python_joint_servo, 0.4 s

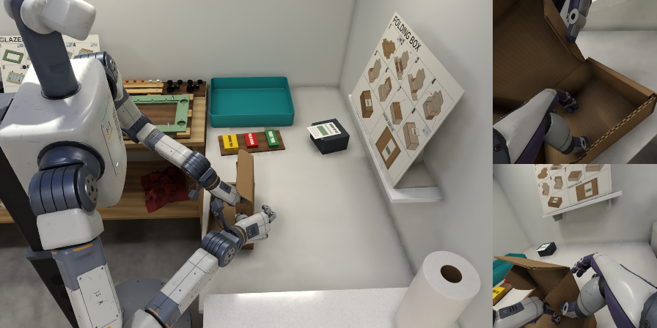R joints 7 38 -39 116 33 -26 62, 466 -37 950, 8 82 -57, 99 1 14, 59, tips 16 8 125, 23 82 126, 6 82 125, -10 40 66, -21 39 59. L joints 6 29 -48 115 3 -64 40, 404 66 818, -1 -6 -100, -95 31 -1, 55, tips 15 -11 124, 24 -82 125, 6 -81 125, -10 -40 66, -21 -39 59. Torso joints 796. Base. Camera 328 -779 1854, 11 72 -68, 99 -15 1
right.servo_j([0.121, 0.668, -0.675, 2.019, 0.577, -0.457, 1.076])
right.gripper.move(0.059)
right.move_thumb(0.016, 0.008, 0.125)
right.move_index(0.023, 0.082, 0.126)
right.move_middle(0.006, 0.082, 0.125)
right.move_ring(-0.010, 0.040, 0.066)
right.move_little(-0.021, 0.039, 0.059)
left.servo_j([0.099, 0.501, -0.839, 2.006, 0.053, -1.114, 0.701])
left.gripper.move(0.055)
left.move_thumb(0.015, -0.011, 0.124)
left.move_index(0.024, -0.082, 0.125)
left.move_middle(0.006, -0.081, 0.125)
left.move_ring(-0.010, -0.040, 0.066)
left.move_little(-0.021, -0.039, 0.059)
torso.move(0.796)
base.move(0.000, 0.000, 0.000)

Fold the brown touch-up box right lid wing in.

right.servo_j([0.123, 0.648, -0.676, 2.011, 0.565, -0.467, 1.078])
right.gripper.move(0.046)
right.move_thumb(0.015, 0.007, 0.125)
right.move_index(0.023, 0.068, 0.126)
right.move_middle(0.006, 0.068, 0.125)
right.move_little(-0.021, 0.040, 0.059)
left.servo_j([0.097, 0.498, -0.843, 1.975, 0.061, -1.091, 0.699])
left.gripper.move(0.054)
left.move_thumb(0.017, -0.017, 0.125)
left.move_index(0.023, -0.082, 0.125)
left.move_middle(0.007, -0.088, 0.127)
torso.move(0.795)
